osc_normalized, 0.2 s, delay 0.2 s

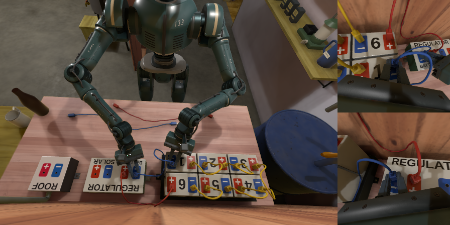R 669 -101 110, 68 25 -69, 34 -94 0, 17. L 633 59 188, 60 -22 -77, -35 -94 0, 17. Base. Camera 767 7 836, -49 4 -87, -2 100 6

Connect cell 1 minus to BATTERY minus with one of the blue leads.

[0.000, 0.000, 0.000, 0.000, 0.000, 0.000, 1.00, 0.001, -0.004, 0.044, 0.000, 0.000, 0.000, 1.00, 0.000, 0.000, 0.000]
